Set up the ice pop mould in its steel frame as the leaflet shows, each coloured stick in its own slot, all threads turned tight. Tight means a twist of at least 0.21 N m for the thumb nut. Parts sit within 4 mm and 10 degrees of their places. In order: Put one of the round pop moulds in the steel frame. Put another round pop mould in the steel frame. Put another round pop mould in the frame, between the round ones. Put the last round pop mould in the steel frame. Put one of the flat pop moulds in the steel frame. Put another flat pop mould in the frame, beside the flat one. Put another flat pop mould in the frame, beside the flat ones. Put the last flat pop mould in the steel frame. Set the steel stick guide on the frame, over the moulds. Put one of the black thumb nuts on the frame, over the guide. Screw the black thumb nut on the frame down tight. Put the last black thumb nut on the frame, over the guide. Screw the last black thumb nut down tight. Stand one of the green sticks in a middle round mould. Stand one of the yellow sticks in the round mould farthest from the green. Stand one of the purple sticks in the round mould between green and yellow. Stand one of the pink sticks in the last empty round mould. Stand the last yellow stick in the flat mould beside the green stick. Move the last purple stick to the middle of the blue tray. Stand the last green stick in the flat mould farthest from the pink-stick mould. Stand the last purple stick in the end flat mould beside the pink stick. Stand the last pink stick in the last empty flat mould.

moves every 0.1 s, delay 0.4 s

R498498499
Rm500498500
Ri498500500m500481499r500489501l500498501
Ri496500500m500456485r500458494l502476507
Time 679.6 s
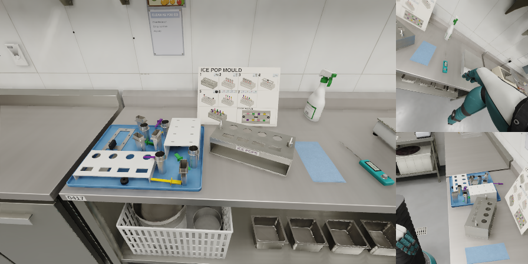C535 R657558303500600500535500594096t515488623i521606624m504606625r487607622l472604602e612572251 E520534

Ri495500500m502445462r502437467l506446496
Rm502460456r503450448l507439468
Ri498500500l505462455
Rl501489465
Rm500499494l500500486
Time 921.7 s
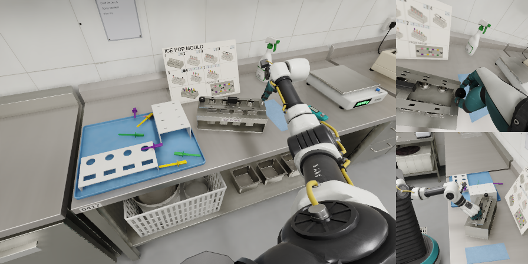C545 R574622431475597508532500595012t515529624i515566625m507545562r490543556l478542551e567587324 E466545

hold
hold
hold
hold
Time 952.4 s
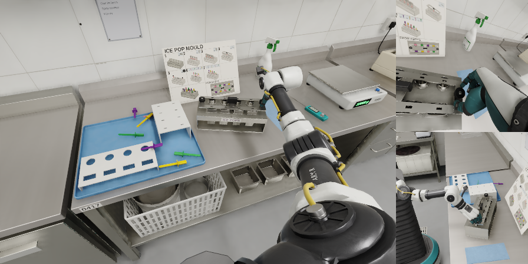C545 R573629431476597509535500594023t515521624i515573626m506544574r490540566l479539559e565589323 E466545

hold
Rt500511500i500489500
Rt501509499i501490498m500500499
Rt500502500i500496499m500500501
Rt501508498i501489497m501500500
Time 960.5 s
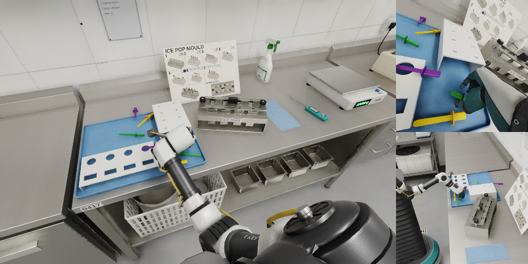C545 R479657382487599502517500599016t515525625i515569625m507543575r490540566l478539559e513628285 E466545

Ri500495500
Rt499507499i500495500
R500503500t500507499i501495500
Rt500507499i501494500
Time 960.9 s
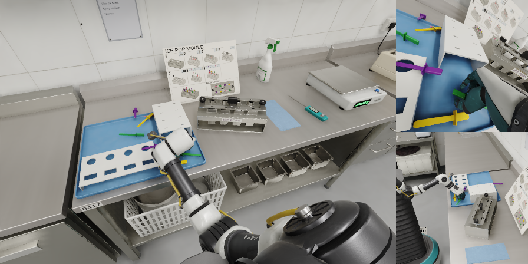C545 R478659382487599502517500599014t516526625i515566626m507543575r490540566l478539559e513628285 E466545

Rt500506500i501494500
Rt500502500i500497500
Rt500506498i500495498m500500499r500500499
Rt500511496i501491496m500500497r500500497l500500498
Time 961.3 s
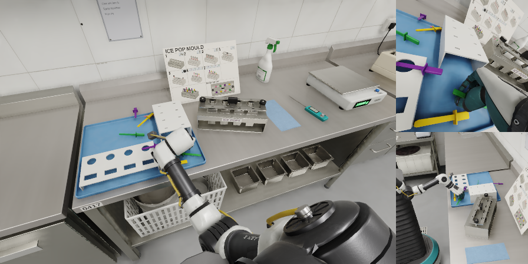C545 R478659382487599502517500599007t515530625i516560626m507543575r490540566l478539559e513628285 E466545

Rt501514496i502489496l501500497
Rm500500497r500500497
Rm500500497r500500497l501501498
Rm500500497r500500497l501500498
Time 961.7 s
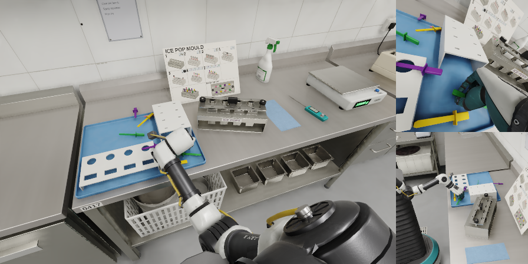C545 R478659382487599502517500599006t515530625i516558626m507543574r490540566l478539559e513628285 E466545

Rm500500497r500500497l500500498
R500502499
R499497499t501511497i501492497m500500497r500501497l500500498
R499491499t501510497i501493497m500500497l500501498
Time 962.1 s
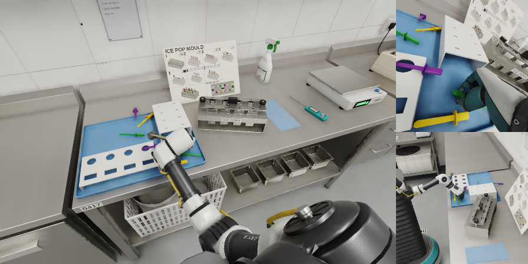C545 R478659382487599502517500599005t515531625i516557625m507544570r490540562l479540556e513628285 E466545

R498479500t501509498i501493498m500500497l500501498
R498470499500499501500t500506499i501495499m500501498r499501499l500501499
R500463497499494503500t500505499i501495499m500501500r500501501l500500501
R503459496497489505500m500500502
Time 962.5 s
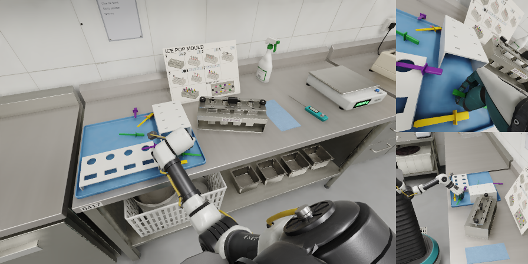C545 R478658382487599502517500599004t515532624i516558625m507544566r490541558l479540553e513628285 E466545

R507456495496483507500r500500502l501500502
R509456494494479509500m500500502
R510453494494476510500
R509453494494476511500r500500501
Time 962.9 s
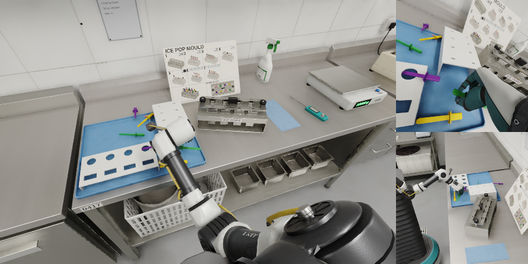C545 R478644381483598499509502600005t515532625i516559626m507544565r490542558l478541553e514626289 E466545

R507462494494480509500i501494498
R505471494495485507500t501506498i501493497
R502483496497491504500m500500499r500500499l500500499
R500492497i500494498
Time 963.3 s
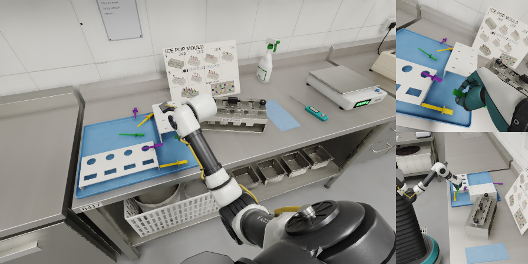C545 R482626379472595485477509597005t515532625i516559626m507544567r490542560l479541554e531622302 E466545

Ri500495499
Rt500505499i500496499m500500501
Ri501495499r500500501l500500501
B500497501
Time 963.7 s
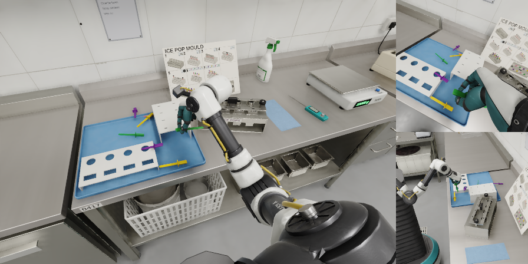C545 R483618377470592476462511592005t515531624i516558625m507544567r490542559l479541554e540617308 E466545

B499493503
B497487505
B496482507
B495476509
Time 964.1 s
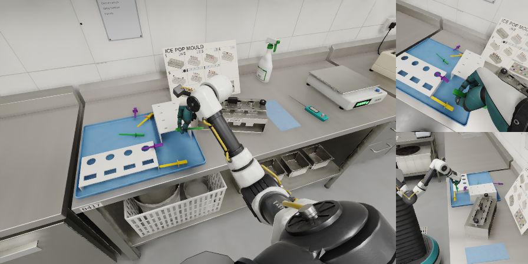C545 R483618377469592476462511592005t515532624i516559626m507544567r490542560l478541554e541617309 E466545

B495472511
B494468512
B493464514
B493461515
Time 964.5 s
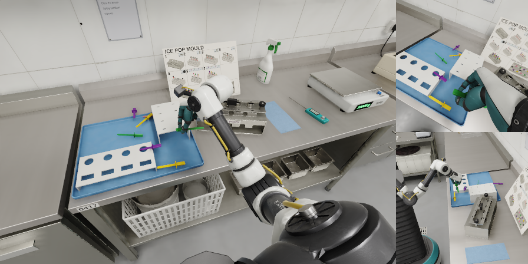C545 R484618377469592476462511592005t515531624i516559626m507544567r490542560l478541554e542617309 E466545

B492458517
B492456518
B491454518
B491452518
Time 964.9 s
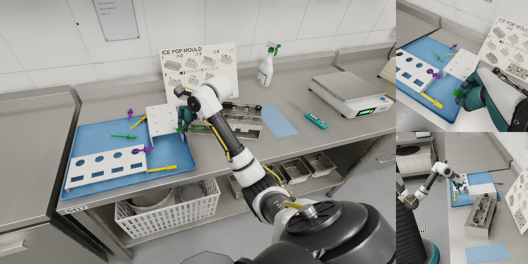C545 R483618377469592476462511592005t515531624i516559626m507544567r490542560l478541554e541617309 E466545

B491451519
B492453519
B491453519
B491454518
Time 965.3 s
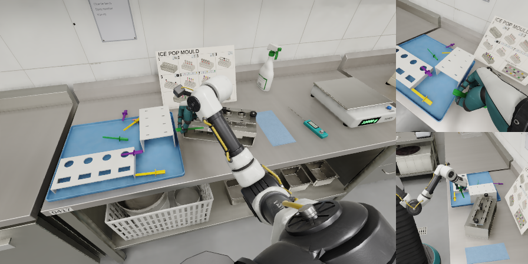C545 R483618377469592476462511592005t515531624i516559626m507544567r490542560l478541554e541617309 E466545

B492456517
B493459516
B493462515
B493466513
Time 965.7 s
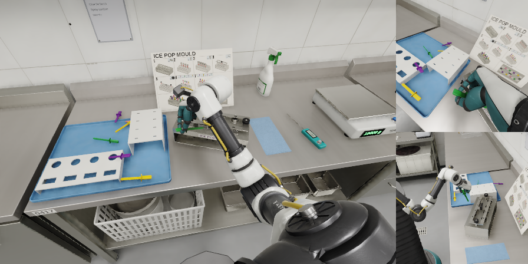C545 R483618377469592476462511592005t515531624i516559626m507544567r490542560l478541554e540617308 E466545

B494470512
B495475510
B496479508
B497484506
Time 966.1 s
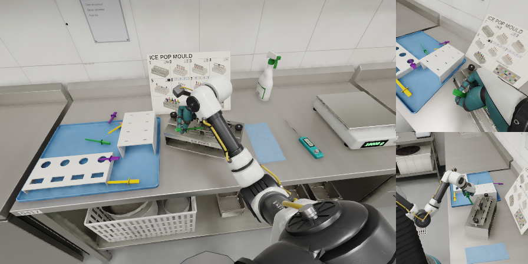C545 R483618376469592476462511592005t515531624i516559626m507544567r490542560l478541554e539617308 E466545

B498489504
hold
hold
Rt502505499l501499500
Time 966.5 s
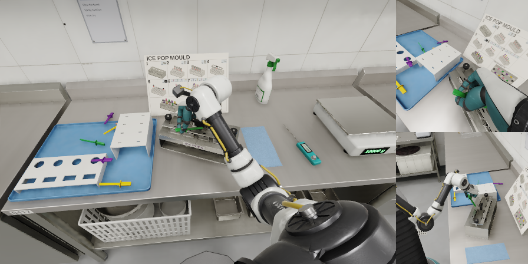C545 R482618376469592476462511592005t515531624i516559626m507544567r490542560l478541554e539617308 E466545

hold
R501499500
hold
hold
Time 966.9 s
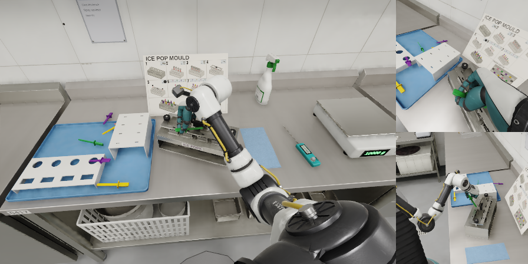C545 R483618376469592476462511592005t515531624i516559626m507544567r490542560l478541555e540617308 E466545

hold
hold
R501496497498493503500
R504495495496485506500t499505499
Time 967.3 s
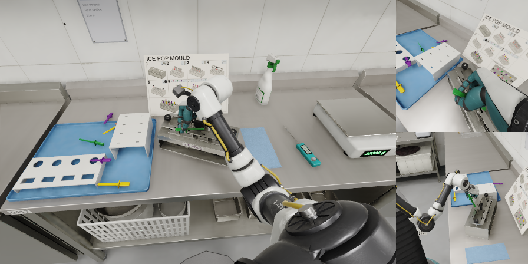C545 R483619377469592476462511592005t516531625i516559626m507544567r490541560l479540555e540617308 E466545

R508494494495479509500
R509493493494476511500
R509492493493475512500
R507491493493475512500
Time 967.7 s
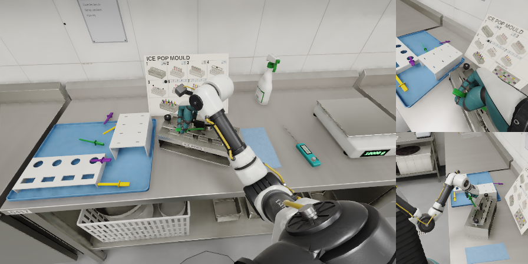C545 R484618376469590470453512587005t516531625i516559626m507544567r490541560l479540555e546614311 E466545

R506491493493474512500t501506499i501494498
R506491492494475512500i501493498l500501500
R506492493495478510500m500500499r500500499l500501499
R505493494496483508500i501494498
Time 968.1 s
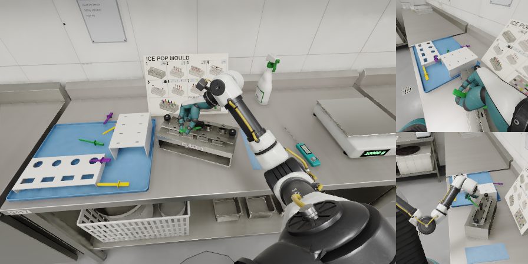C545 R487615372469581451424510564005t515531625i516559626m507544567r490541560l479540555e556605316 E466545

R502496496497490505500t500505498i500495498
Rm499499501r500500501l500500501
R500498498
Rt501505499
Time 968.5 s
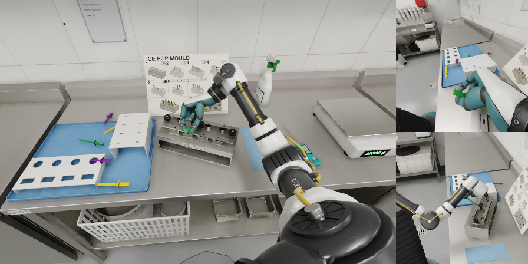C545 R490612369475573436407501537005t515531625i516558626m507544567r490542559l479541554e553600321 E466545

hold
hold
hold
R502503506
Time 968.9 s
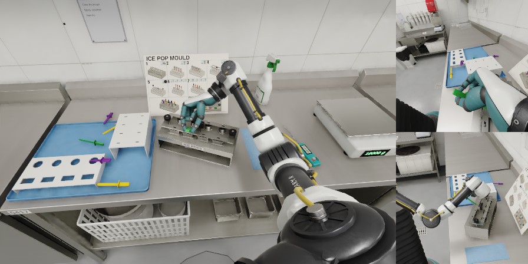C545 R490612369476572434406499534005t515531624i516558625m506544568r490542560l478541555e552600322 E466545

R504506513501500499500
R505500516507500497500
R504491514514500495500
R504484512521500493500
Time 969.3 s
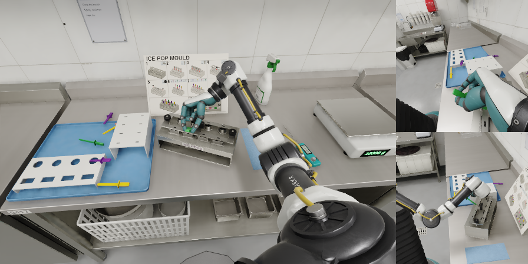C545 R490613370476572434406500534005t515531625i516558625m506544568r490542560l478541555e551600323 E466545

R505482511524500492500
R505482512526500491500
R505484513526500491500
R505488514525499491500
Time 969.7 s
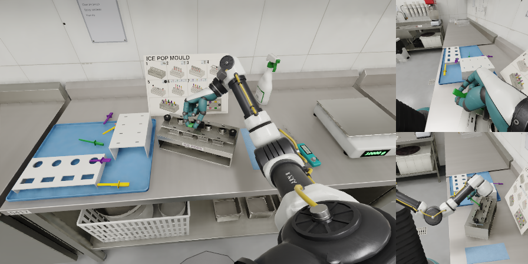C545 R493612377481583448406500534005t515531625i516558625m506544568r490542560l478541555e549598324 E466545

R505491515525500491500
R505494515524500492500
R504496513521500492500
R502496507518500493500
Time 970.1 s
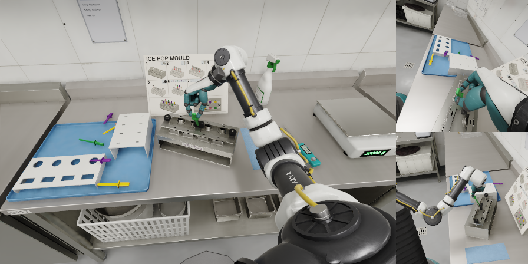C545 R496606385493598482406500533005t516531625i516558625m506544568r490542560l478541555e549598324 E466545

R500494500514500495500
R496488498506500498500
R494484502498500501500
R493490517492500503500
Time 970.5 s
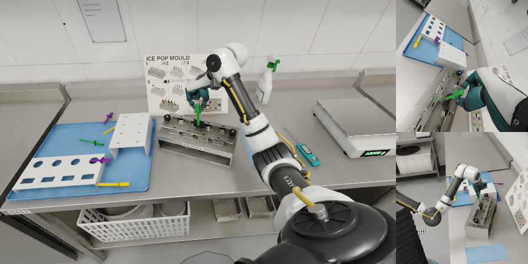C545 R498605392505599512406500534005t516531625i516558625m506544568r490542560l478541555e547602322 E466545

R494499531488500504500
R494507531489500504500
R496512523492500503500t499505499
R498510511496500501500
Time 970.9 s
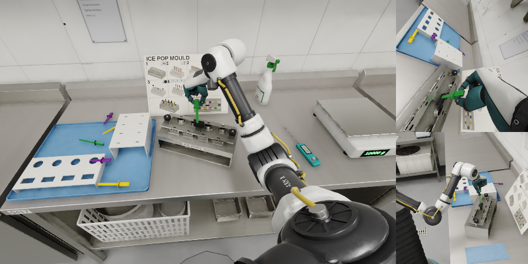C545 R496601395504599513406500534005t516531625i516558625m506544568r490542560l478541555e542600325 E466545

R500503502
R500498498
Ri501496499
Rt501506498
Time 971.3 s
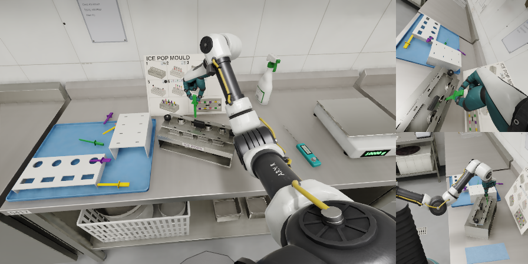C545 R495605405500600499406500533005t515531625i516558625m506544568r490542560l478541555e534592330 E466545

hold
hold
hold
hold
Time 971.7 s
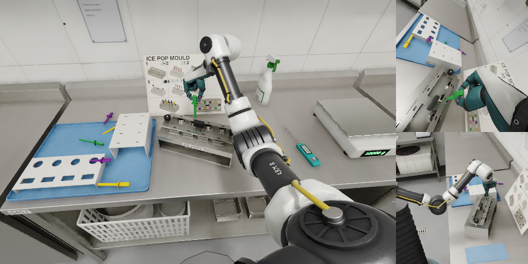C545 R495605405500600500406500533005t514531625i516558625m506544568r490542560l478541555e533592330 E466545

hold
hold
hold
R499498498
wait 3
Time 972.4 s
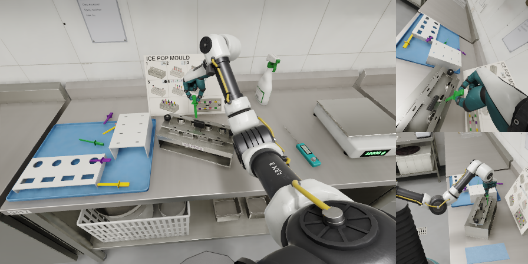C545 R495605405500600500406500534005t515531624i516558625m506544568r490542560l478541555e534592330 E466545

R499501497500502502500
R497504497501503503500
R498505497
R499505498
R499505498t502505499
R499505498
hold
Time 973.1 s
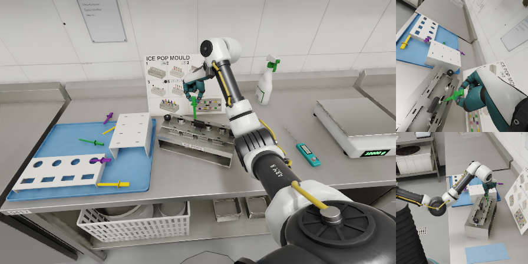C545 R494607405498600501407498536005t515531624i516558625m506544568r490542560l478541555e535594329 E466545

hold
hold
hold
hold
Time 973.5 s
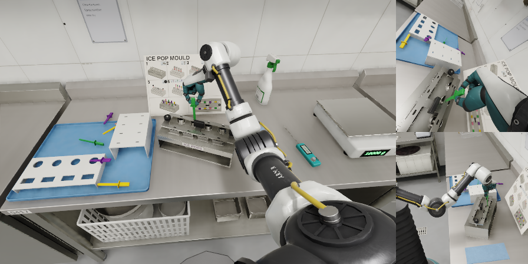C545 R494610405498600501407498536005t516531624i516558625m506544568r490542560l478541555e535595328 E466545

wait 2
R500495499
R500491499
R500489498
R499490498
hold
Rt499503500
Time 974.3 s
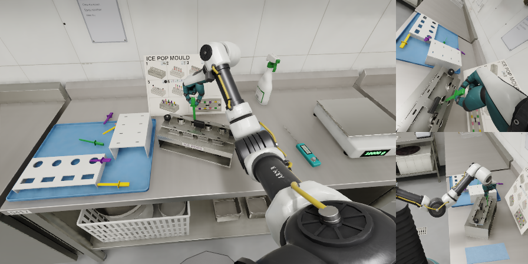C545 R494608405498600501407498536003t516533624i516557625m506544568r490542560l478541555e535595328 E466545

R500498498
hold
Rt500504499i500496499
hold
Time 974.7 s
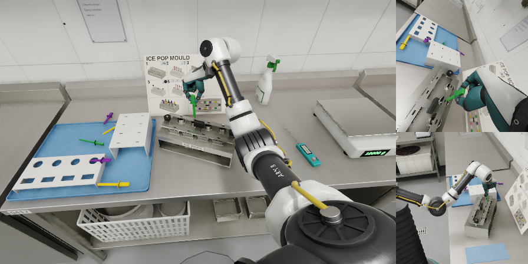C545 R494606405498600501407498536002t516533624i517557625m506544568r490542560l478541555e535594329 E466545

hold
R501502498
R502506497
R502508497
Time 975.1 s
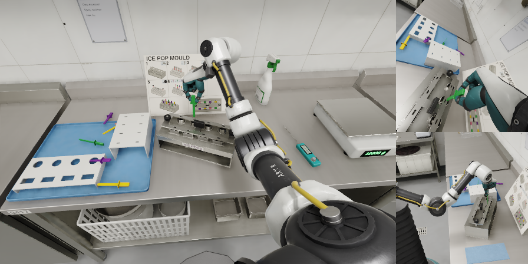C545 R494606405498600501407498536004t515532625i516558625m506544568r490542560l478541555e535594329 E466545

R501506498
R500505499
R500504498
R500502498
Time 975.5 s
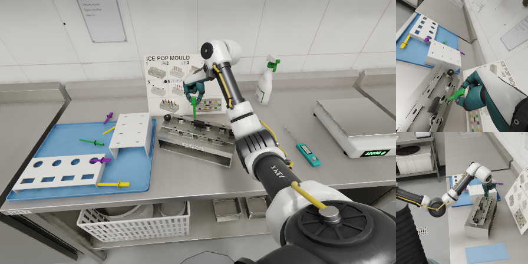C545 R494609404498600501407498536005t515531625i516558626m506544568r490542560l478541555e536595328 E466545

hold
hold
hold
hold
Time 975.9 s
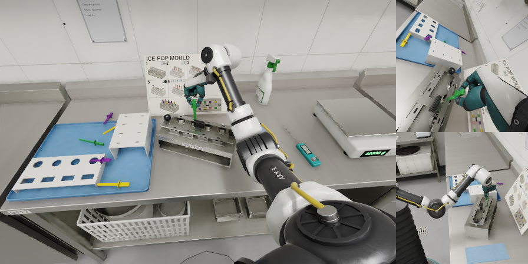C545 R495611404498600501407497536005t515531625i516558626m506544568r490542560l478541555e537596327 E466545

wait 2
R500506499499500500500
R500515500
R499522500498501500500
R499523500
R500522500499500500500
